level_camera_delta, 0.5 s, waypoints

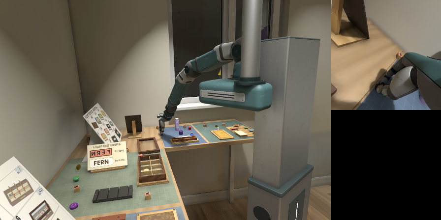R -54 476 1414, -13 99 -5, -33 0 94, 1, tips 15 35 124, 16 58 126, 7 44 69. Base. Camera 503, -1 21 98, 100 5 0

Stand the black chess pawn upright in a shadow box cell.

R488457469500496500499t500505499i500496499m500500498
